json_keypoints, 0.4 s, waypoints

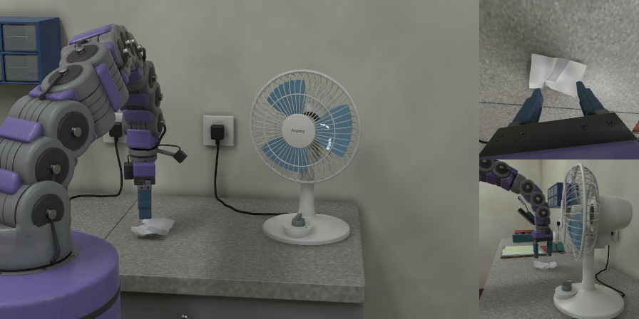R 640 144 62, 0 1 -100, -83 -55 -1, 66. Base. Camera -923 -821 638, 88 40 -24, 42 -91 0
{"arm": {"points": [639.0, 142.4, 182.0, 675.3, 167.3, 62.4, 603.7, 119.8, 61.6]}, "base": [0.0, 0.0, 0.000]}

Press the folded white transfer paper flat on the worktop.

{"arm": {"points": [633.0, 142.9, 172.6, 672.7, 158.0, 52.4, 591.8, 129.2, 52.8]}}
